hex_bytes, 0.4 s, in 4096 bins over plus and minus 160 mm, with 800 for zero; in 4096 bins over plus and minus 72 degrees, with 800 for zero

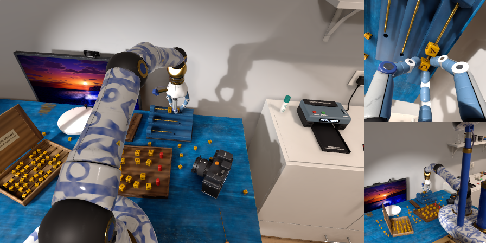R -2 635 772, 2 100 6, 18 -6 98, 21, tips 0 -18 146, 16 9 147, -16 9 147. Base. Camera 731, 2 68 73, 100 -3 0

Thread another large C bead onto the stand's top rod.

8038027CA800800800D588007EC80180C80A8017F3808802800800800
